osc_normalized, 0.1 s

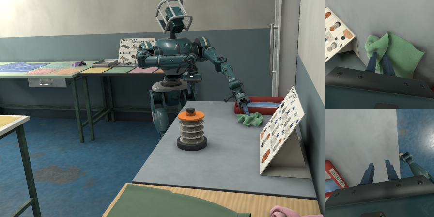R 500 -27 131, -1 0 -100, -50 -86 0, 33. L 793 194 36, 72 4 -69, -65 37 -66, 18. Base. Camera 2468 -714 712, -92 23 -31, 26 96 -6

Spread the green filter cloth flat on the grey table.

[0.000, 0.000, 0.000, 0.000, 0.000, 0.000, 0.41, 0.000, -0.001, 0.003, 0.000, 0.000, 0.000, 0.80, 0.000, 0.000, 0.000]
